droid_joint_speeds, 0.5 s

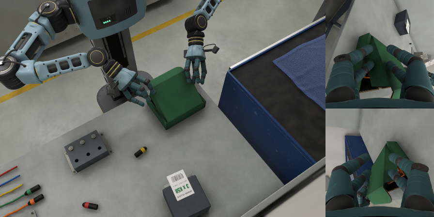R joints 84 58 -84 131 -137 56 49, 515 -79 136, 73 40 -56, -40 -40 -82, 33, tips 19 -25 131, 19 24 131, -19 26 131, -19 -26 131. L joints 84 69 -94 130 -141 37 28, 528 130 102, 73 -46 -51, 16 -60 78, 24, tips 19 20 131, 19 -20 131, -19 -20 131, -19 22 131. Torso joints 632. Base. Camera 1015 -265 935, -46 23 -86, 51 86 -5

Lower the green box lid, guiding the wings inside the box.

[0.34, -0.67, 0.15, -0.10, 0.41, 0.81, 0.66, 0.70, 0.000, 0.000, 0.000, 0.000, 0.000, 0.000, 0.000, -0.002, 0.000, 0.000, 0.000, 0.000, 0.01, 0.00, -0.01, 0.00, 0.01, 0.00, -0.12, 0.78, 0.000, 0.000, 0.000, 0.000, 0.000, 0.000, 0.000, -0.002, 0.002, 0.000, -0.005, 0.000, 0.000, 0.000, 0.000, 0.000]
